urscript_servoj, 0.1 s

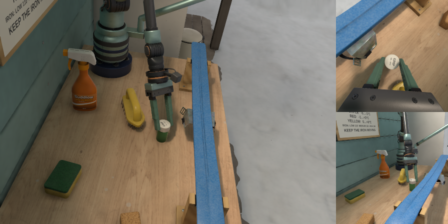R joints -32 25 127 -2 171, 384 237 65, 43 27 -86, 63 -77 8, 41. Camera 1119 184 735, -76 6 -64, -4 99 14
servoj([-0.5534, 0.4284, 2.2161, -0.0326, 2.9836])
rq_move(124)

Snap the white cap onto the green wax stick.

servoj([-0.5545, 0.4394, 2.2148, -0.0424, 2.9846])
rq_move(155)
